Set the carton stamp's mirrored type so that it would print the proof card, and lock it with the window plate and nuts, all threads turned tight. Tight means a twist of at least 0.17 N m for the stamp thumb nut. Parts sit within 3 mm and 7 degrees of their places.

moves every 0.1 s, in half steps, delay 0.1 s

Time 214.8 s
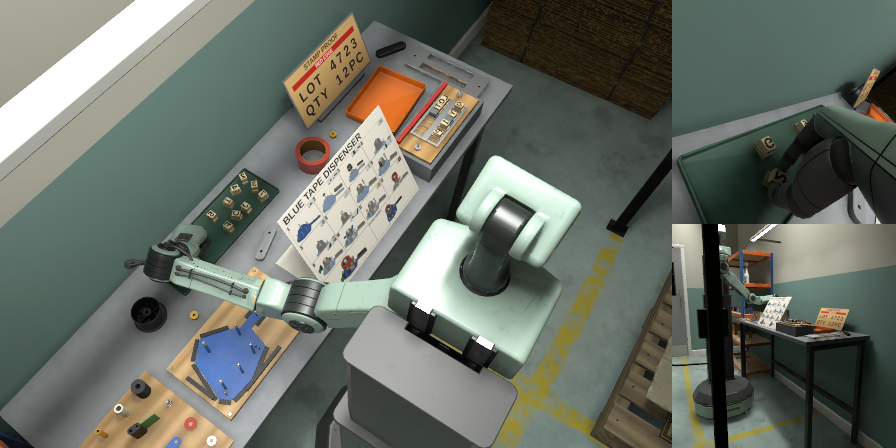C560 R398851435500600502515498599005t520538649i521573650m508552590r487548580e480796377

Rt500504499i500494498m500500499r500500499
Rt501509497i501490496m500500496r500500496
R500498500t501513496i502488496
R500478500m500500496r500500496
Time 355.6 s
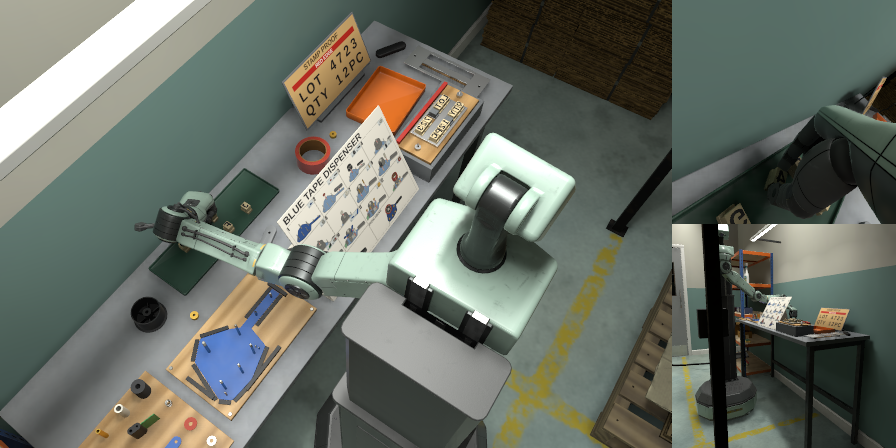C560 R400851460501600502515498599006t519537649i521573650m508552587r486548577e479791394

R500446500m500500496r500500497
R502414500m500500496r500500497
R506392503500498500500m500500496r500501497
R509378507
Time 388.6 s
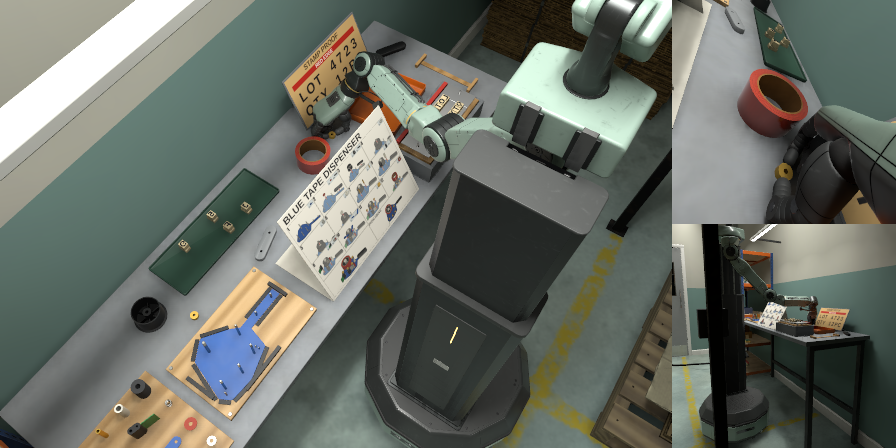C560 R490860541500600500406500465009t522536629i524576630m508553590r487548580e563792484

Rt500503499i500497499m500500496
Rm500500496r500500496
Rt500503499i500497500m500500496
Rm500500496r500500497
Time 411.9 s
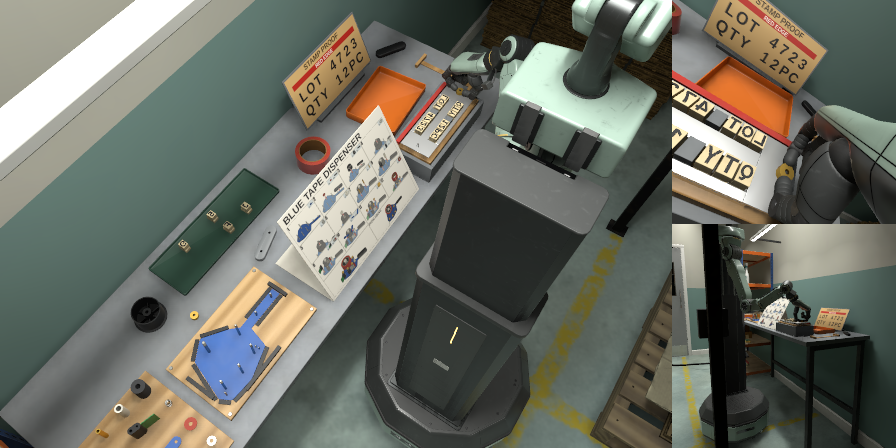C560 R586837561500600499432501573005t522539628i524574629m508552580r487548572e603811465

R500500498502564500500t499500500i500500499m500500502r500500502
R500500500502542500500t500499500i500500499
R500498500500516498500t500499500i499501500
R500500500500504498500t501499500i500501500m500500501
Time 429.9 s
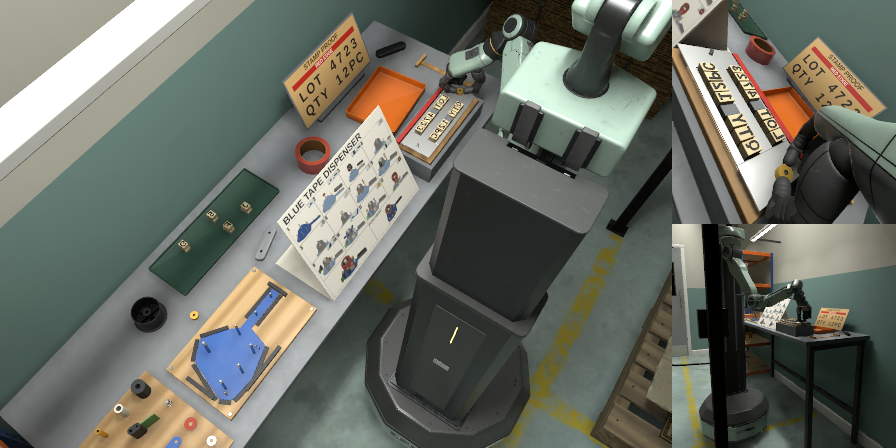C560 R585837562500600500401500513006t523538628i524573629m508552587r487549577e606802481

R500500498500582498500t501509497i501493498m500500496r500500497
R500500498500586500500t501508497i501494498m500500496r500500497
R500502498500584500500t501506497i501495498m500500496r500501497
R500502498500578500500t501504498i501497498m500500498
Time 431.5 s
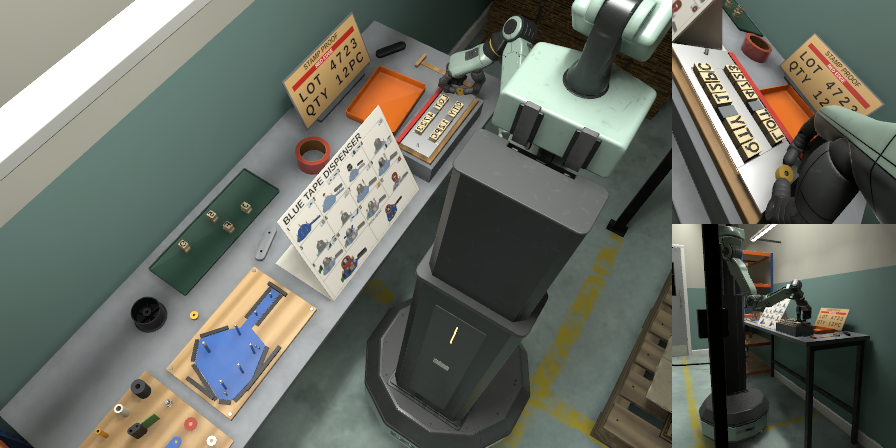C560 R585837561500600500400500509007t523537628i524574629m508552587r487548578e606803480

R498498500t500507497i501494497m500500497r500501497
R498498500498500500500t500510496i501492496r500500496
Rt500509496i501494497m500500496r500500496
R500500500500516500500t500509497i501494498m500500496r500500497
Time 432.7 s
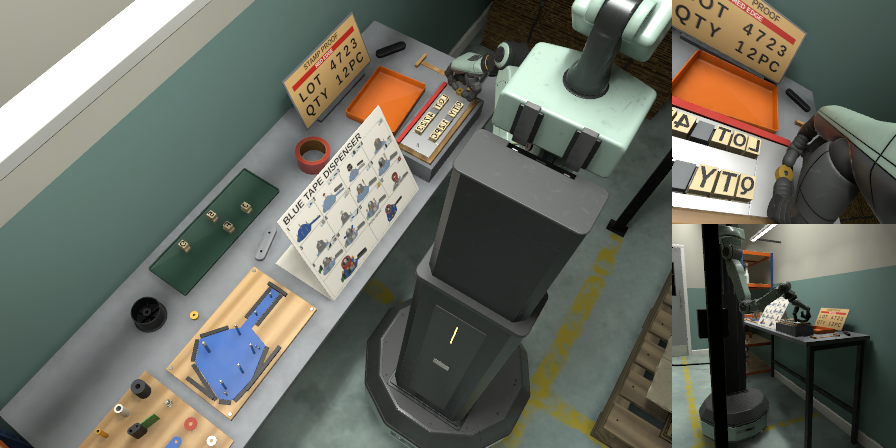C560 R586837561500600500448500585007t522537629i524573630m508553577r487550569e602812460

R500502500500504500500t500499500
R500502500502462498500i500501500
R500500502500436498500t501498500
R498500502498426500500t500497500i499503500
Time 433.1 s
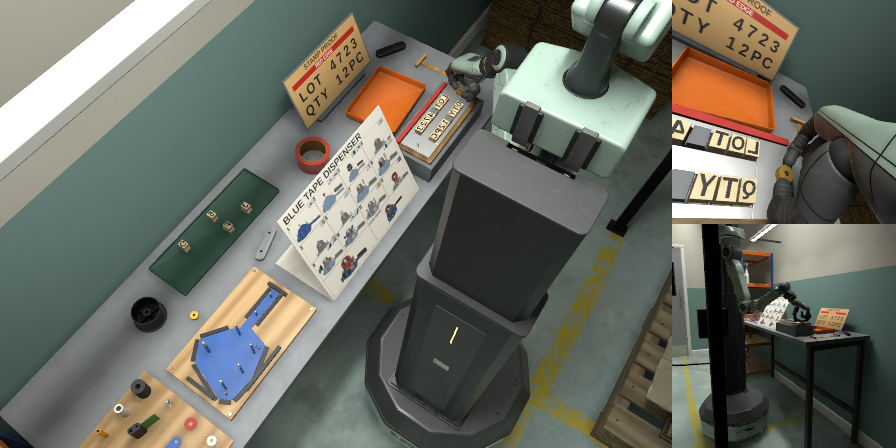C560 R586837561500600500443500582008t522536629i524574630m508552578r487550570e601813458

R498500502500420502500
R498500500500414502500t500500501i500501500m500500504r500499504
R498498500500416500500t500505500i500498501m500500511r500498509
R500498502498426500500t500503499i500498500
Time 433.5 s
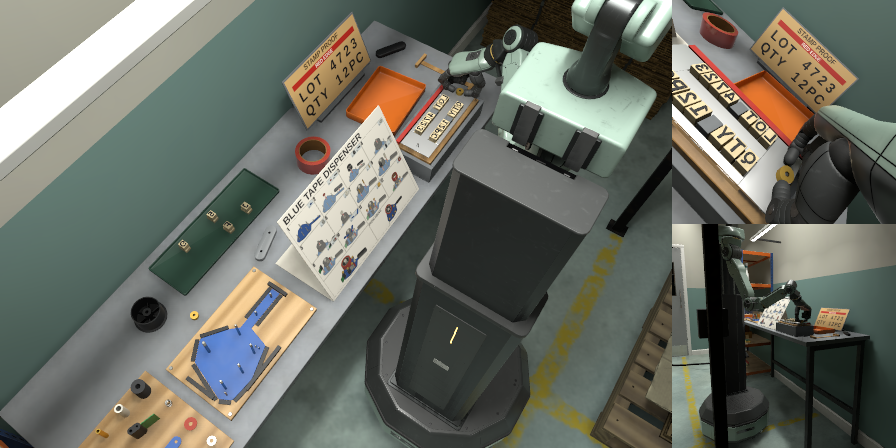C560 R585837561500600500408500540012t522534629i523577630m508552579r487550572e605807472

R500498500498468502500t501509496i501492497m500500503r500500502
R500498500498524500500t501513494i502488494m500500496r500500496
R500500498498564500500r500500496
R500500498500582500500t501509497i501493498m500500496r500500497
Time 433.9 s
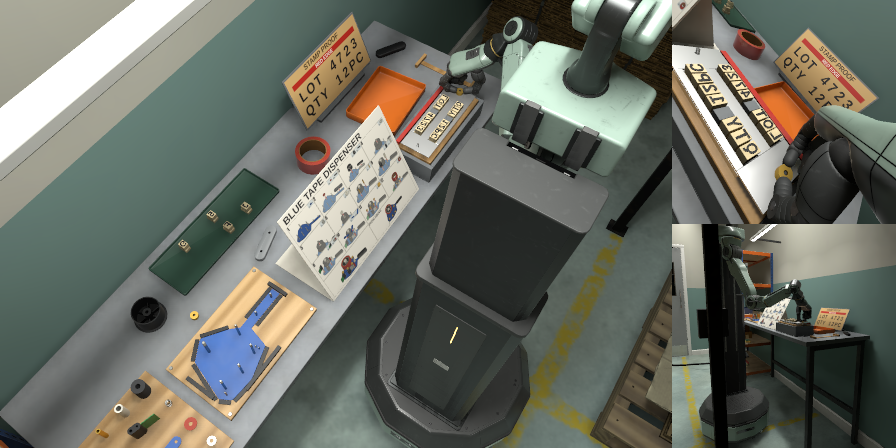C560 R585837561500600500403500526005t522538628i524573629m508552585r487548576e606804479

R500500498500586500500t502507497i501495498m500500496r500500497
R500500498500584500500t502505498m500500496r500500497
R500502498502580498500t501503499i500497499m500500499
R500500496502570498500t500501500i500499500m500500502r500500501
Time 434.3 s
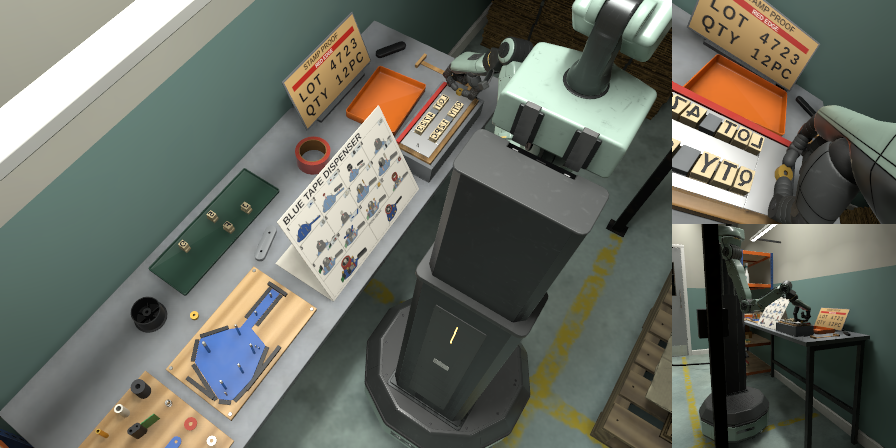C560 R586837561500600499438500578005t522538628i524573630m508552580r487548572e603811463

R500500496502546500500t499500500i500501500r500500502
R500502500500500500500t500499500r500500502
R500502502500458498500i500501500
R500500502500434500500t500498500i500501500
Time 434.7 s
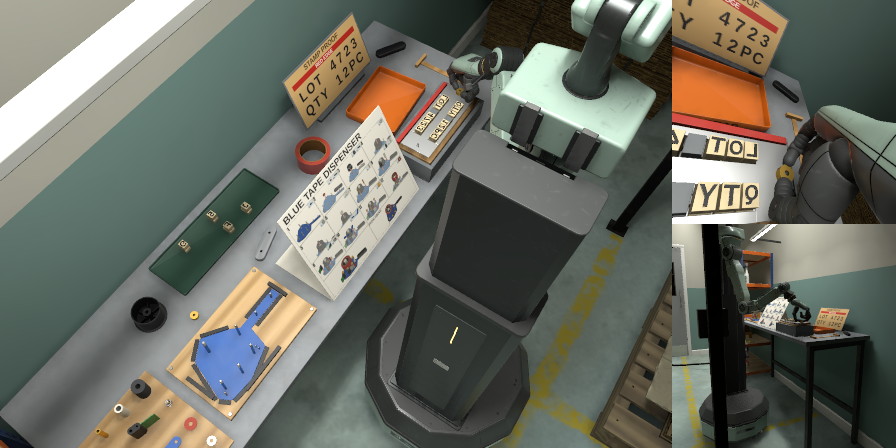C560 R586837561500600500456500590007t521538628i524574630m508552582r487548574e601814457

R498500502500426500500t500497500i500502500
R498500502500420500500i500502499
R498500502498414500500t501499500i500500501m499500507r500500506
R498498502498418502500t501502500i500498500
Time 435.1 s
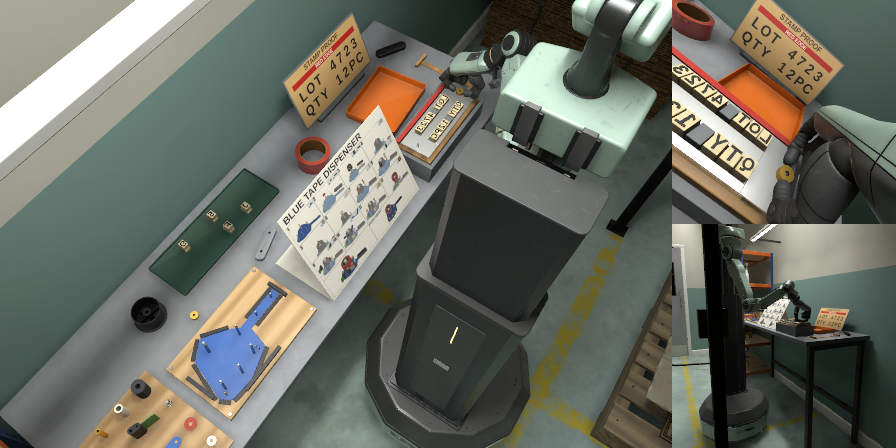C560 R585837561501600501412500547011t521534628i524577630m508552583r487548574e604809468

R498498502498428502500t501500500i500501500
R500498500500472500500t500503500i500499500
R500498500500530500500t501505498i501495498m500500499r500500499
R502500496498566500500t501511496i502489496m501500497r500500496
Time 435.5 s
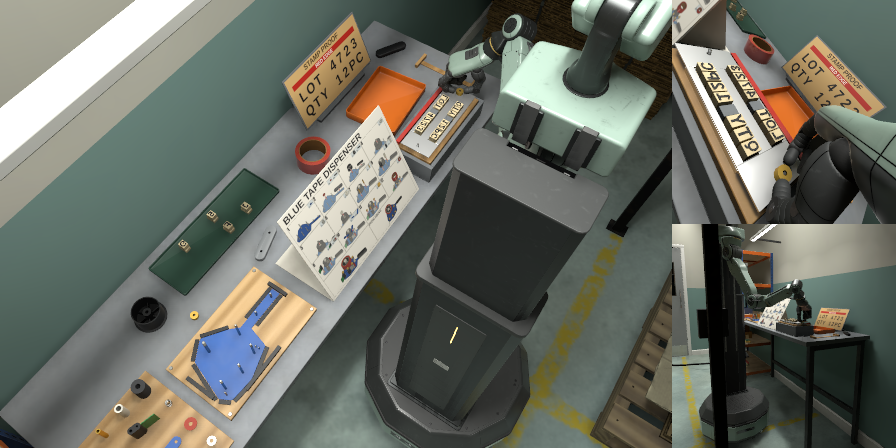C560 R585837562500600500401500515009t522536629i524576630m507552589r487548580e606802481

R502500496500582500500t502515494i502486494m501500496
R500500498500586500500t501508497i501492497m500500496r500500496
R500500498500584500500t501506497i501494497m500500496r500500497
R500502498502578500500t501503498i501497498m500500499r500500499
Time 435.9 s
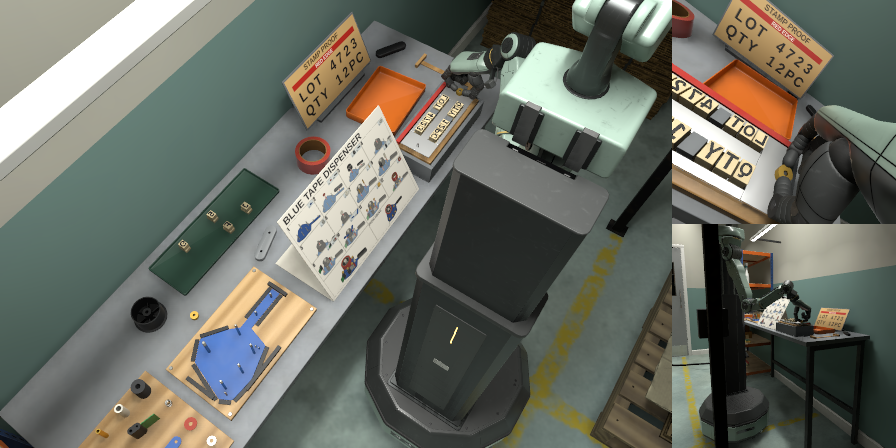C560 R586837561500600499428501569005t522538628i524573630m508552584r487548575e604810467

R500502498502568500500t500501500i500499500m500500502r500500502
R500500498500544500500t500499500i500501500
R498500498500496498500
R498502502500454498500t501499501i500501500
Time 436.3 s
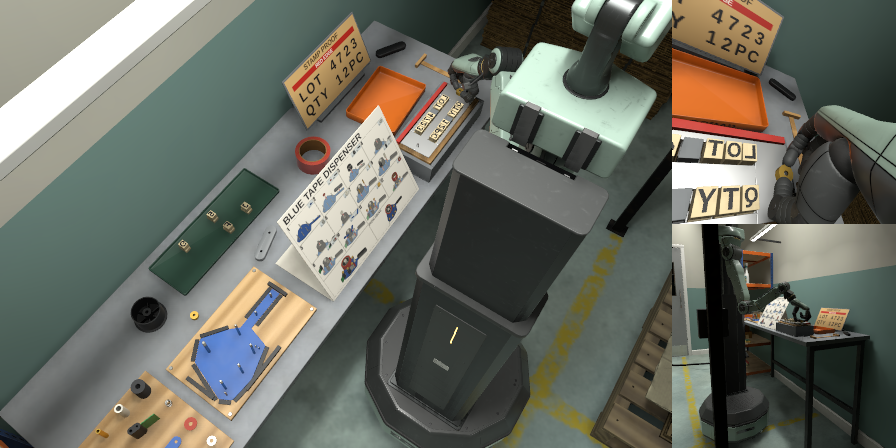C560 R586837561499600500459500591007t521537628i524574630m508552585r487548576e600814457

R500502504500434500500t500498500
R500500502500424500500t500498500i499502500
R498498502500418500500
R498498502500416502500t500499501i500500501m500500504r500500504
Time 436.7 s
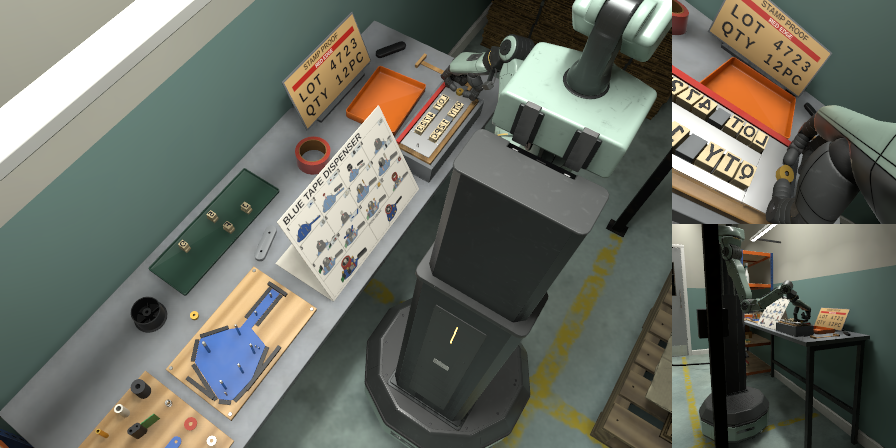C560 R586837561501600500419501559010t522535628i524576630m508552585r487548576e603811465

R498500502498420502500t501503499i501496499m500500503r500500503
R498500500498430500500t501510497i501491496m500500499r500501499
R498498500498476500500t501515494i502487493m500500496r500500496
R500496500500534500500t501512496i502491496m500500496
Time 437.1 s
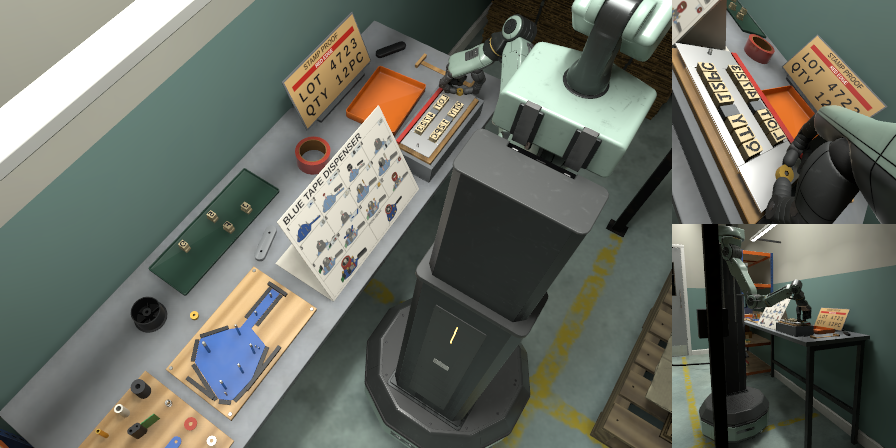C560 R585837561500600500400500510006t523537628i524572629m508552587r487549577e606803480

R502498498500570500500t501511496m500500496r500500497
R502498498500584500500t501509496i501493497m500500496r500500497
R500500498500586500500t501506497i500494498m500500496r500500497
R500500498500582500500t501504498i500496498m500500496r500501497
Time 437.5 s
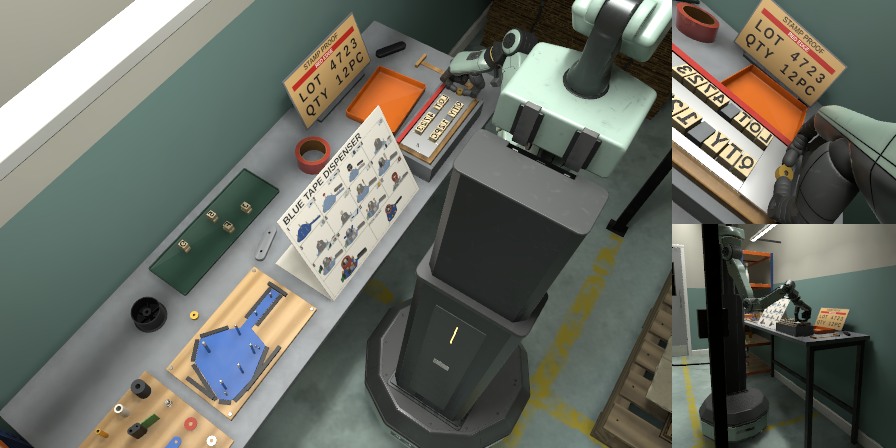C560 R586837561500600500419501558005t522538628i524573630m508552581r487549573e605808470

R500500498502576500500t501502499i501498499m500500499r500500499
R502500498502568500500t500501500i501500500m500500502r500500502
R500498498500550500500t500500501m500500503
R500500498500524500500t500499500i499501500
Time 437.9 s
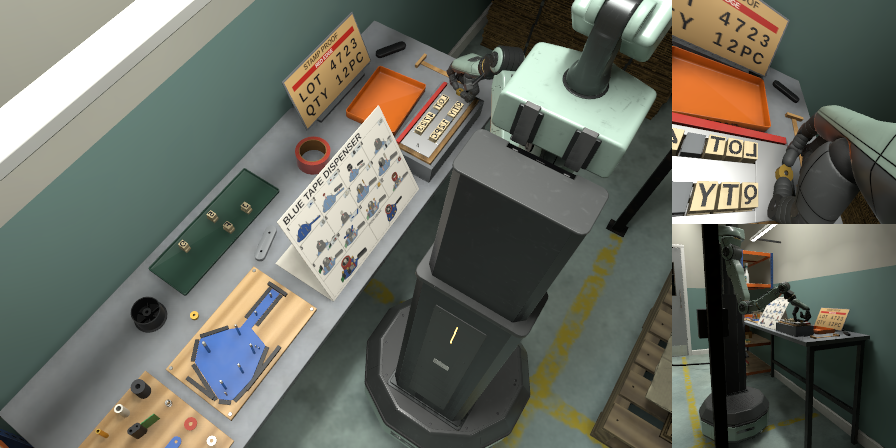C560 R586837561500600500456500590006t522538628i525573630m508552580r487549572e601814457

hold
Rt500499500i499501500
R500500500t500497500i500503500
R500500500500488498500i500503499
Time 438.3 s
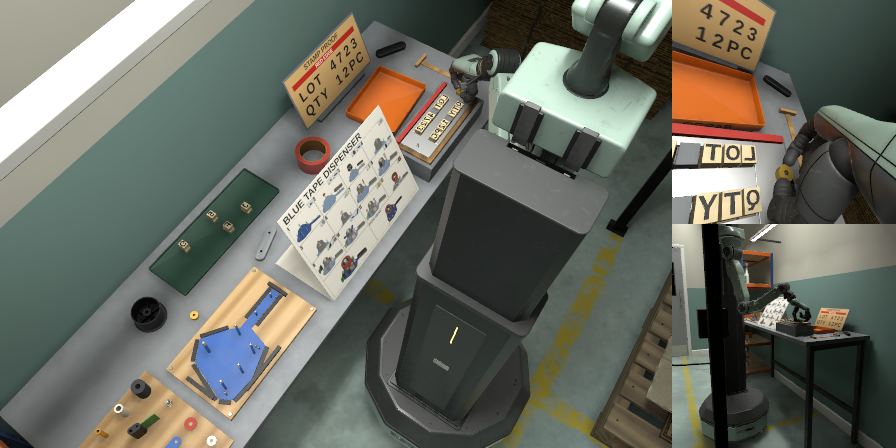C560 R586837561499600500466500594008t522536628i524575630m508552582r487549574e600814455

R498500502500466498500t500499500m500500501
R500500502500446500500i500501500m500500504r500499503
R500500504500432502500t501500500m500500506r500499505
R500500502500424502500m500500505
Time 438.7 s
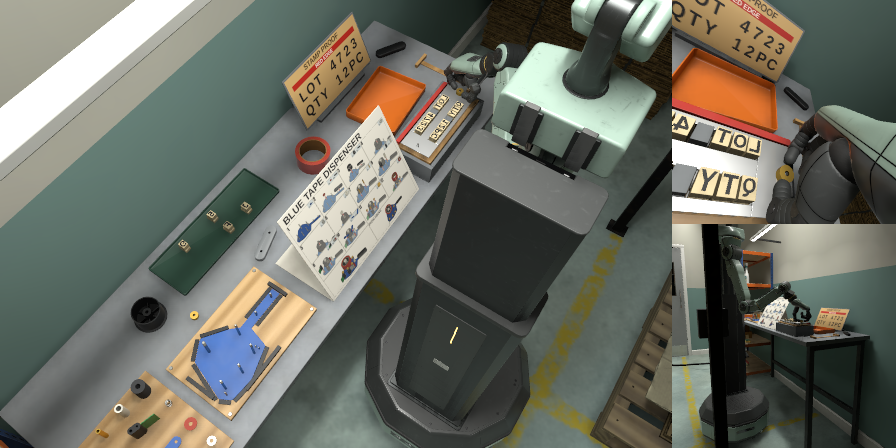C560 R586837561501600500439500579011t522535628i524578630m508552584r487548575e602813459

R500498502500418500500m500500503r500500503
R498498502500416500500t500501500m500500502
R498498502498420502500t500504501i500496501
R500500502498434502500t500504499i500497499m500501500
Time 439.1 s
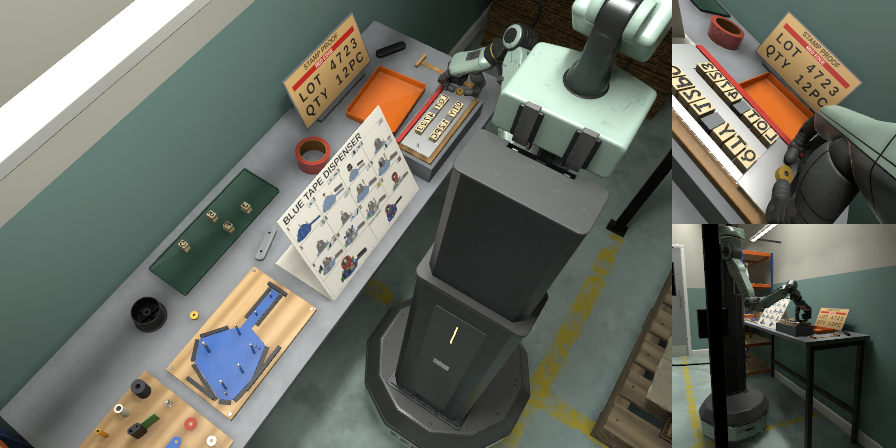C560 R585837561500600501404500529011t522535628i524578630m508552589r487548579e605807474

R500498502498484500500t501510496i502491496m500500497r500501497
R500498500498538500500t501515493i502487493m500500496r500500496
R500500498500570500500t500511495i501492496m500500496
R502500498500584500500t501511495i501492497m500500496r500500497
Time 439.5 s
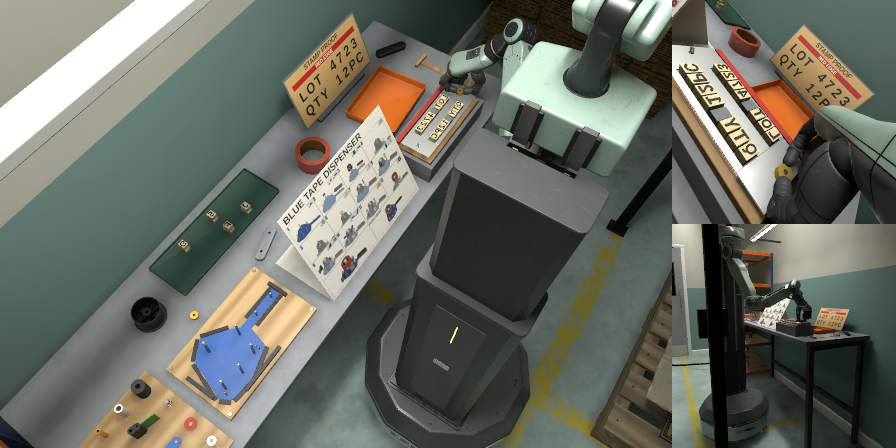C560 R586837561500600500405500530005t522538628i524573629m508552586r487548576e606804478

R500500498500586500500i501493497m500500496r500500497
R500500498500582500500t502508497i501494498m500500496r500500497
R500500498502576500500t501504498i501497499m500500499r500500499
R500500498502566498500t500501500i500499500m500500502r500500502
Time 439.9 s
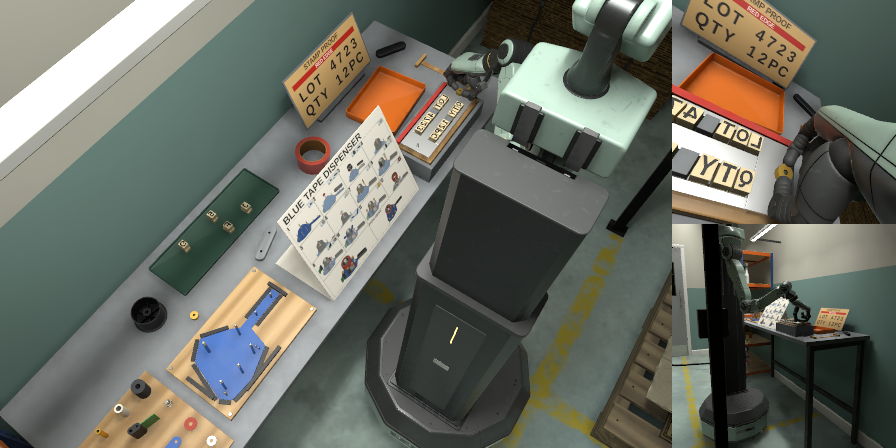C560 R586837561499600499440500580005t522539628i524573629m508552581r487548573e603812463

R498500498500538498500t500499500i500501500m500500503
R498500500500490500500
R500500502500452500500t501499500i500501500
R500500504500434500500t500499500i500501500
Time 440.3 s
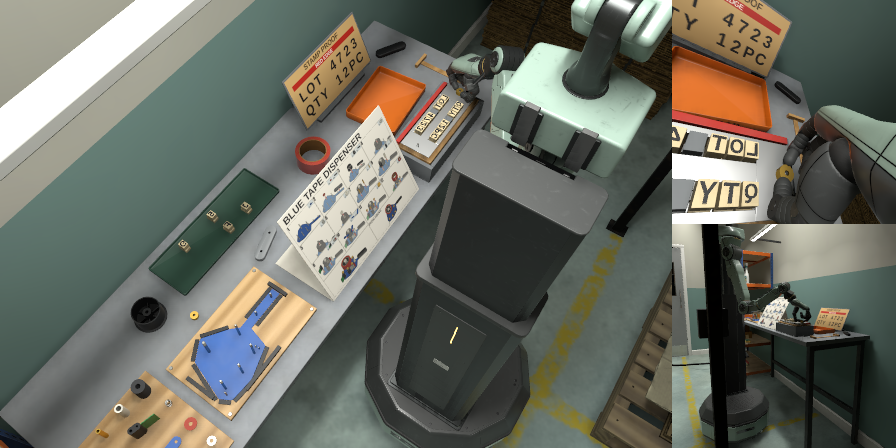C560 R586837561500600500450500586007t522537629i524575629m508552583r487548575e601813457

R500500502500424500500t500498500i500502499
R498500502500418500500t499498500
R498500502500414500500t499500500i500500501m500500506r500500505
R498500502498420502500t500502499i499500501
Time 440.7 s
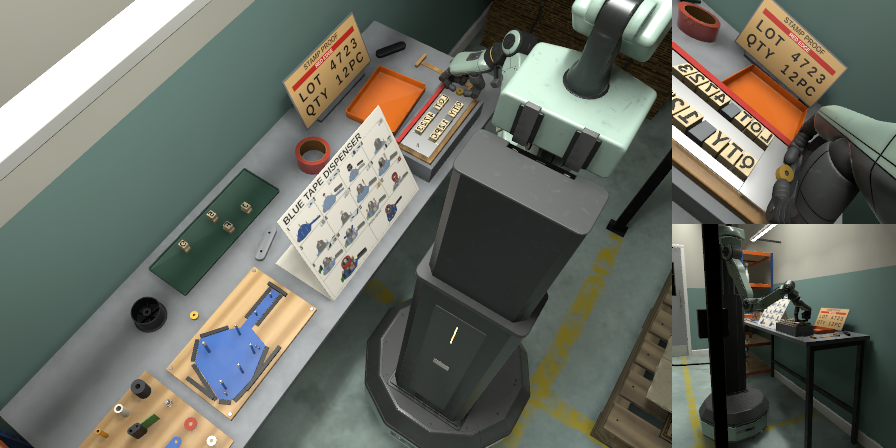C560 R585837561501600501410500544010t522535629i524577629m508552584r487548575e605809469

R498498502498434502500t501508497i500495499m500500502r500500501
R500498500498484500500t502514494i502489495m500500496r500500497
R500498500498540500500t501516493i502487494
R500498498500572500500t501511496i501493497m500500496r500500496
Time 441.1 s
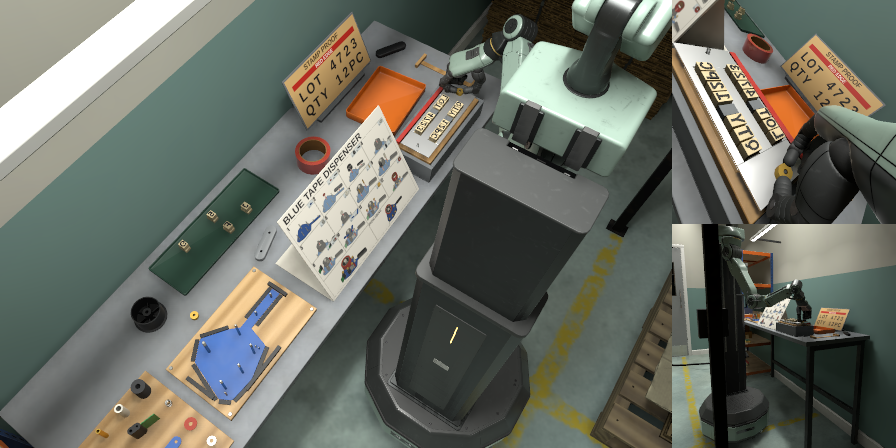C560 R586837562500600500401500517005t522538628i524573629m508552586r487548577e606803480

R500498498500584500500m500500496
R500500498500584500500t502509496i501494497m500500496r500500497
R500500498500582500500t502508497i501495498m500500496r500501497
R500500498500576500500t501504498i501497499m500500499r500500499
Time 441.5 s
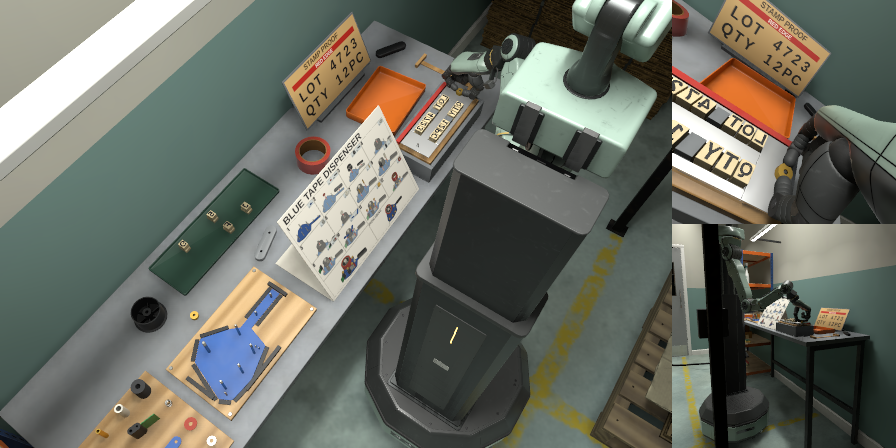C560 R586837561500600499429500571005t522539628i524574629m508552581r487548573e604810466

R498500498502566498500t500501500i500499500m500500502r500500501
R498500500502538498500t500499500i500501500m500500503r500499502
R498500500500490500500
R500500502500452500500t501499500i500501500r500500501
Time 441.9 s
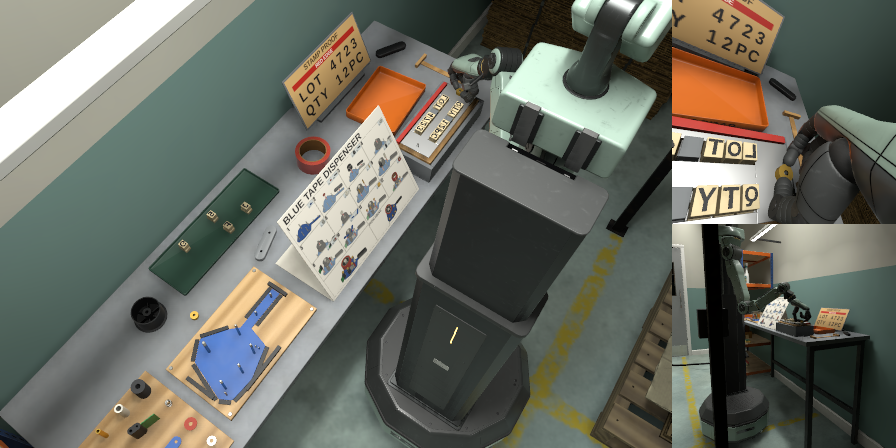C560 R586837561500600500460500592006t521538629i524574630m508552582r487548573e600814456

R500500504500432500500t500499500i499501500
R498500502500424500500t499498500i499502499
R498500502500418500500t499498500i500502500
R498500502500416500500t501500500i500500501m500500507r500500506
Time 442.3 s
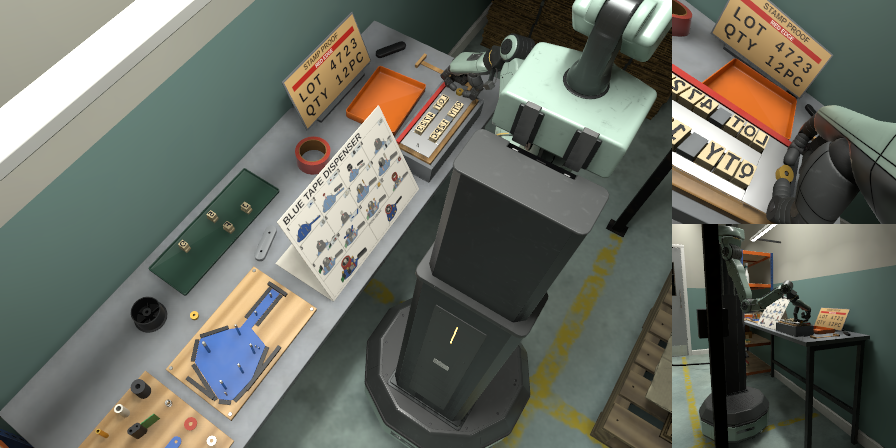C560 R586837561500600500418500558010t522536629i524576629m508552582r487548574e604810466

R498500502498420500500t501502500i500500501
R498500500498434502500t501508497i501495498m500500503r500501502
R500498500498484502500t501513494i502490495m500500497r500500497
R500498500498540500500t501515493i502488494
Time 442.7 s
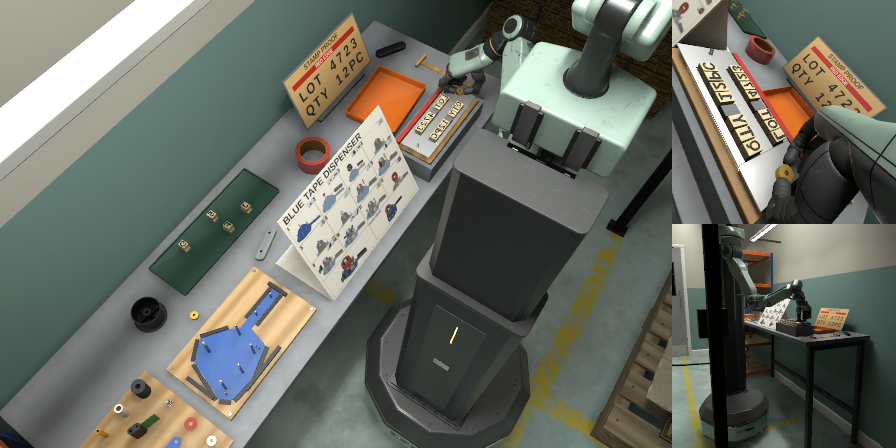C560 R585837561500600500400500509006t523538628i524574629m508552588r487549578e606803481

R500498498500572500500t501511495i501492497m500500496r500500496
R500498498500584500500t502512495m500500496r500500497
R500500498500584500500t502511495m500500496r500500497
R500500500500582500500t502509496i501494498m500500496r500501497
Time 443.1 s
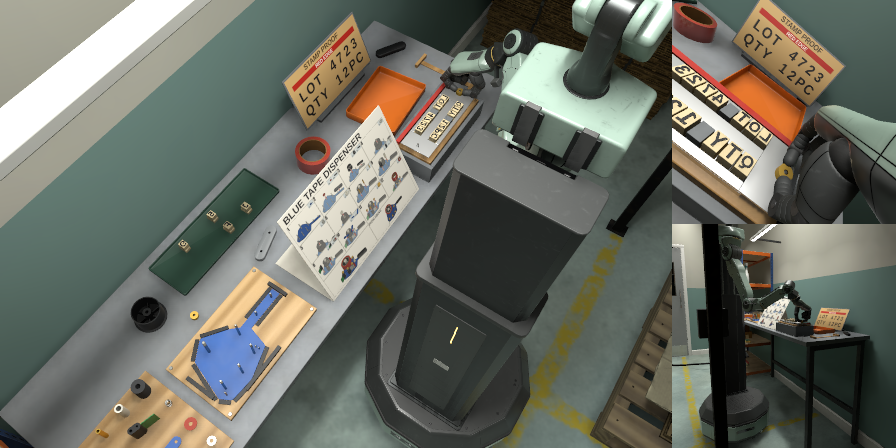C560 R586837561500600499419500559005t522539628i524574629m508552582r487548574e605809470

R500500500500576498500t501505498i501497499m500500499r500500499
R500500498502566498500t500501500i500499500m500500502r500500502
R500500500502548500500t500499500i500501500
R500500500500524500500
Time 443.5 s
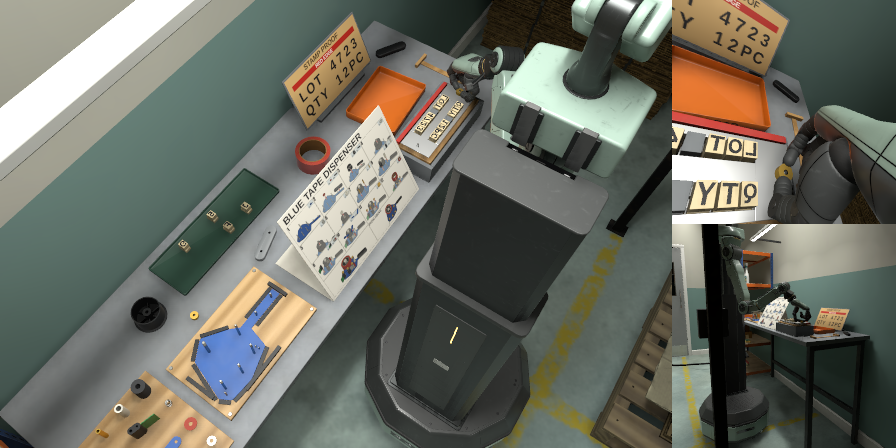C560 R586837561500600500460500592006t522538629i524574629m508552582r487549573e601814457

Rt501499500i500501500
Ri499502500
R498500500t500498500
Ri500501500
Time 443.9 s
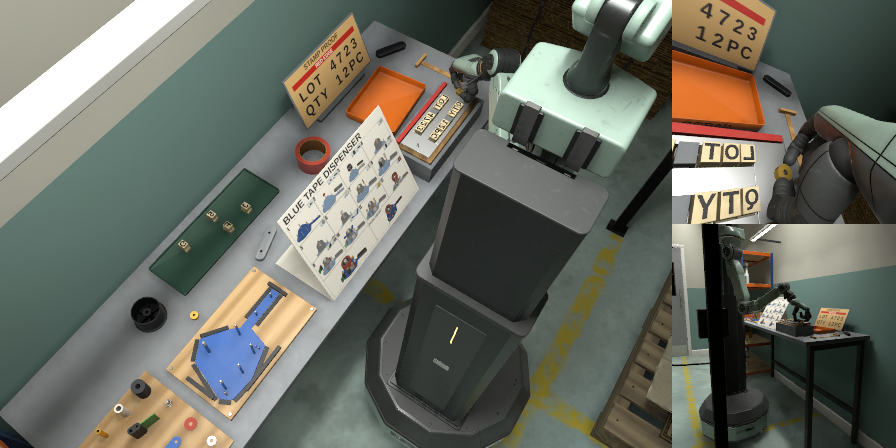C560 R586837561500600500466500594008t522537629i524576629m508552582r487549574e600814456

hold
Ri500501500m500500503r500500502
R498500500t500499500i500501501m500500505r500500504
Rm500500505r500500504
R500500500i499501501m500500504r500500503
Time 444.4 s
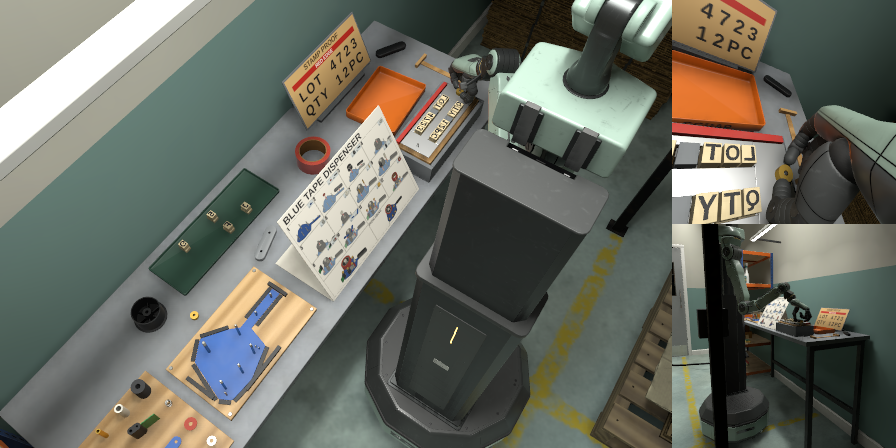C560 R586837561500600500466500594010t522535629i524577629m508552584r487549575e600814456

hold
Rt500499500i499502500r500500501
R500494500t500495500i499505500
R500486500
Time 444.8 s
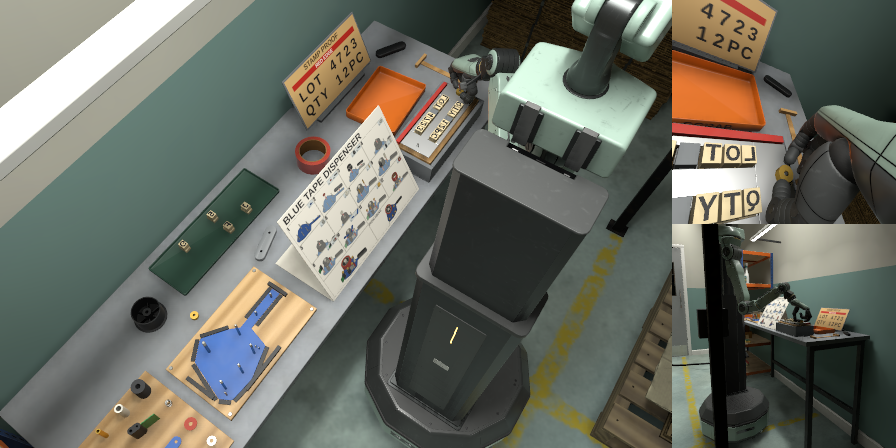C560 R586837561500600500466500594012t522534629i523579631m508552589r487549579e600814456

R500478500
R500472500
R500464500
R500462500
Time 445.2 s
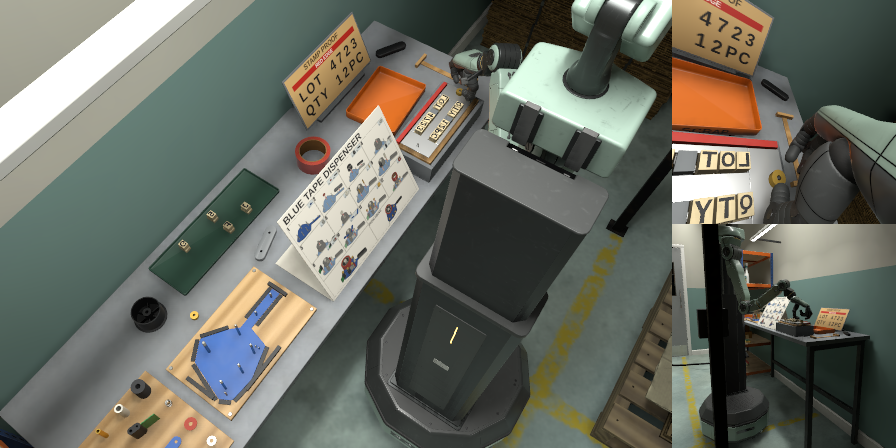C560 R586832561500600500466500594018t522530629i523583631m508552589r487549579e600814457

R500474500
R500490500
hold
hold
